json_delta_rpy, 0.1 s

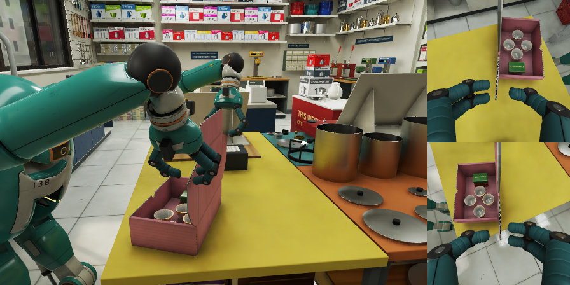R 634 -166 1034, 2 48 -88, 100 -2 1, 27, tips 0 -23 129, 12 21 130, -12 21 130. L 638 163 1030, -1 -46 -89, -100 1 1, 28, tips 0 24 130, 12 -21 131, -12 -21 131. Base. Camera 799 -637 1254, -23 93 -29, 97 24 0

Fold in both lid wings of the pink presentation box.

{"right": {"position": {"x": 0.3, "y": 2.9, "z": -5.1}, "rotation": {"roll": -0.1, "pitch": -0.2, "yaw": 0.0}, "grip": 0.18, "thumb": {"thumb_x": 0.0, "thumb_y": 1.0, "thumb_z": -0.5}, "index": {"index_x": 0.0, "index_y": -1.2, "index_z": -0.4}, "middle": {"middle_x": 0.0, "middle_y": -1.6, "middle_z": -0.6}}, "left": {"position": {"x": 0.3, "y": -2.8, "z": -5.8}, "grip": 0.20, "thumb": {"thumb_x": 0.0, "thumb_y": 1.5, "thumb_z": -0.5}}}
